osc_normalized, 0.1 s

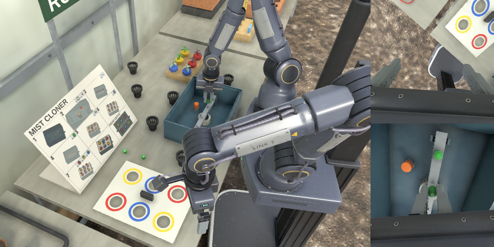R 322 -249 106, 0 0 -100, -100 1 0, 14. L 320 401 325, 0 0 -100, 35 -94 0, 110. Base. Camera 312 792 1025, 7 -69 -72, -99 -13 3

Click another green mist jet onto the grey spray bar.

[0.000, -0.002, -0.030, 0.000, 0.000, 0.000, 1.00, 0.000, 0.000, 0.000, 0.000, 0.000, 0.000, -1.00, 0.000, 0.000, 0.000]
